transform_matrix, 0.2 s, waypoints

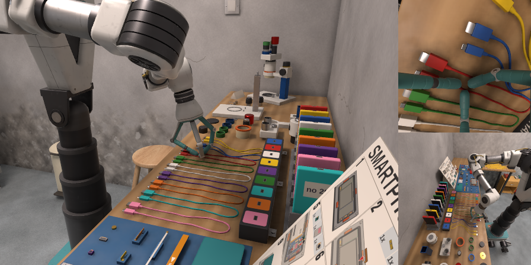R 407 61 -17, 26 -3 -97, 96 -9 26, 12, tips 0 -12 167, 11 6 167, -10 6 167. Base. Camera 611 -766 409, -23 90 -36, 97 25 -1
matrix: 0.096 0.962 0.256 0.407 0.995 -0.092 -0.025 0.061 -0.001 0.257 -0.966 -0.017; gripper: 0.012; thumb: 0.000 -0.012 0.167; index: 0.011 0.006 0.167; middle: -0.010 0.006 0.167
base: 0.000 0.000 0.000

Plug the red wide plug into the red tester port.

matrix: 0.096 0.960 0.262 0.405 0.995 -0.093 -0.023 0.043 0.002 0.263 -0.965 -0.021; thumb: 0.000 -0.012 0.168; index: 0.011 0.006 0.168; middle: -0.011 0.006 0.168
